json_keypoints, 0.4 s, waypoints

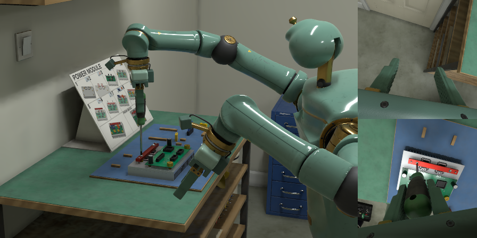R 664 -185 217, -3 -1 -100, 18 -98 0, 33. L 516 348 182, 54 -11 -83, -21 -98 -1, 60. Camera 491 1568 702, 3 -96 -29, -100 -3 1
{"right": {"points": [667.3, -183.9, 337.1, 659.2, -158.7, 217.1, 668.9, -210.7, 217.2]}, "left": {"points": [450.9, 361.0, 282.1, 507.8, 308.6, 182.0, 524.6, 387.1, 182.6]}}

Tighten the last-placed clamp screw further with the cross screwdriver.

{"right": {"points": [666.2, -189.4, 336.4, 678.5, -171.6, 216.4, 649.0, -203.0, 216.4]}, "left": {"points": [451.2, 360.9, 282.0, 508.0, 308.5, 181.9, 524.8, 387.1, 182.5]}}
